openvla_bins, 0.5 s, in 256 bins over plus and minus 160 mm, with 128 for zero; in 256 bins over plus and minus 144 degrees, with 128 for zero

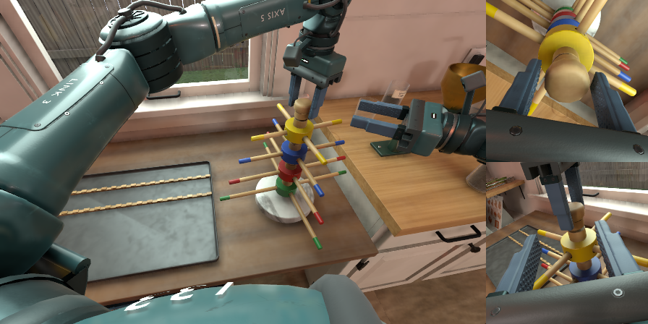R 234 -95 440, -85 -33 42, 53 -60 60, 56. L 136 -125 506, 0 70 72, -58 -58 57, 52. Base. Head 21 45. Camera 619, 0 -71 -71

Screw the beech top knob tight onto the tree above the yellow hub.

128 128 128 128 128 128 131 128 128 128 128 94 93 121 128 128 128 128 128
